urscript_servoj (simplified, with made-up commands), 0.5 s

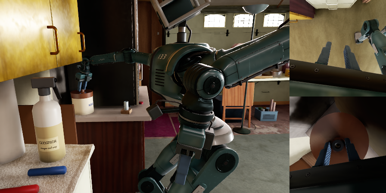R joints 102 59 -115 51 -85 65 27, 568 -601 172, 27 -19 -94, -58 -81 0, 35. L joints 60 144 -76 138 -72 60 -28, 157 461 189, 16 -5 -99, -34 -94 0, 32. Torso joints 307. Base. Camera 278 844 462, -11 -96 -24, -99 11 -1
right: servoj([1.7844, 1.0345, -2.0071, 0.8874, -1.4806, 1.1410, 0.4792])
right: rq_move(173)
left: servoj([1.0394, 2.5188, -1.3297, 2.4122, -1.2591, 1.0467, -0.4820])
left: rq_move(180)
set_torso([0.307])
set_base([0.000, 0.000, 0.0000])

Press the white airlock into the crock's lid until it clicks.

right: servoj([1.7846, 1.0297, -2.0085, 0.8814, -1.4804, 1.1495, 0.4766])
right: rq_move(129)
set_base([0.000, 0.000, -0.0002])
